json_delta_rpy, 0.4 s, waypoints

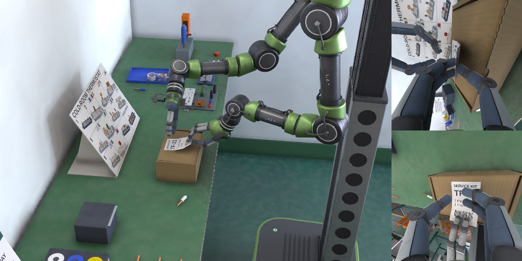R 592 151 955, 4 34 -94, 8 -94 -34, 19, tips 0 -19 145, 12 18 147, -12 18 147. L 507 147 925, 90 4 -44, -44 -2 -90, 0, tips 0 6 145, 12 -8 146, -12 -6 147. Base. Camera 170 1815 2068, 16 -82 -54, -98 -19 0

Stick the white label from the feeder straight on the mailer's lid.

{"right": {"position": {"x": -0.5, "y": 12.6, "z": -39.1}, "rotation": {"roll": 0.2, "pitch": -0.2, "yaw": -0.1}, "thumb": {"thumb_x": 0.0, "thumb_y": -0.3, "thumb_z": 0.1}, "index": {"index_x": 0.0, "index_y": -0.7, "index_z": -0.5}, "middle": {"middle_x": 0.0, "middle_y": 0.3, "middle_z": 0.1}}, "left": {"position": {"x": -0.7, "y": -0.9, "z": -5.2}, "rotation": {"roll": -0.4, "pitch": 6.0, "yaw": -0.1}, "thumb": {"thumb_x": 0.0, "thumb_y": -7.3, "thumb_z": -3.2}, "index": {"index_x": 0.0, "index_y": 7.8, "index_z": -3.2}, "middle": {"middle_x": 0.0, "middle_y": 9.5, "middle_z": -4.0}}, "base": {"forward": 0.0, "left": -0.1, "turn_left": 0.0}}
